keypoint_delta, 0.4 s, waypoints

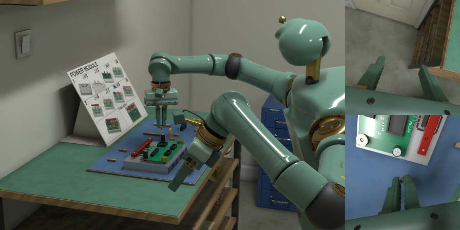R -35 605 1923, 1 100 0, -98 1 -18, 7. L 16 518 1222, -53 84 13, 25 0 97, 60. Camera 702, 0 29 96, 100 -1 0

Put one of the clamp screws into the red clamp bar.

R461499444488500506509499493 L500500499500499501500501501
